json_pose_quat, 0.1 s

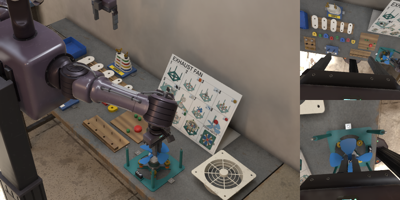R 338 -343 110, 0 0 -100, -100 9 0, 11. L 510 114 467, 0 0 -100, 0 -100 0, 110. Base. Camera -576 -1173 1452, 55 52 -65, 68 -73 -1
{"right": {"position": [0.338, -0.343, 0.110], "rotation": [0.000, -0.676, 0.737, 0.002], "gripper": 0.011}, "left": {"position": [0.510, 0.114, 0.467], "rotation": [0.001, -1.000, 0.000, 0.000], "gripper": 0.110}, "base": [0.000, 0.000, 0.000]}

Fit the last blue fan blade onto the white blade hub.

{"right": {"position": [0.338, -0.343, 0.107], "gripper": 0.000}}
